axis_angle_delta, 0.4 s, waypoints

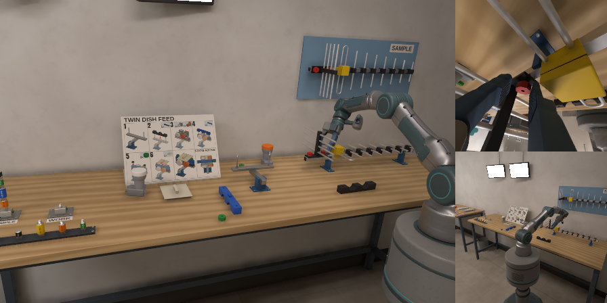R 638 -248 101, -8 56 -82, -99 -15 -1, 36. Base. Camera -177 1232 631, 68 -66 -33, -68 -73 5

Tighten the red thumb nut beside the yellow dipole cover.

position: 0.0 0.7 0.0; rotation: 0.01 -0.01 -1.00 20.9; gripper: 2.2
base: 0.0 0.0 0.0
